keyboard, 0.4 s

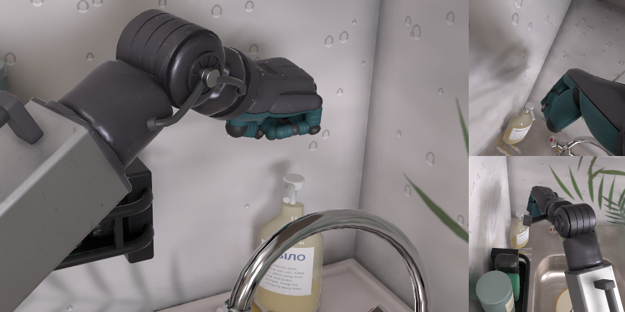R 48 326 750, 10 89 44, 76 -36 55, 0, tips 22 45 80, 18 50 119, 6 37 87, -9 32 78, -20 32 70. Camera 594, 1 43 91, 100 -2 0

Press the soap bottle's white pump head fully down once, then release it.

> d23 f15 w19 i4 e5
